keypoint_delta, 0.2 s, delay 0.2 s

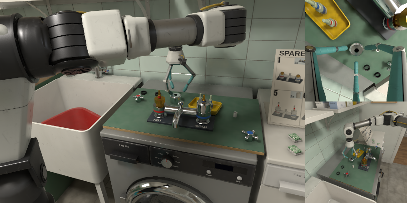R 81 465 936, 0 100 -1, -98 0 19, 61, tips 0 -37 186, 32 18 186, -32 18 186. Base. Camera 1383, -3 48 88, 100 6 0

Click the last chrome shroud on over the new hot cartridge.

R499510500505499501496500502t500501501i500500500m500500500 B500500500
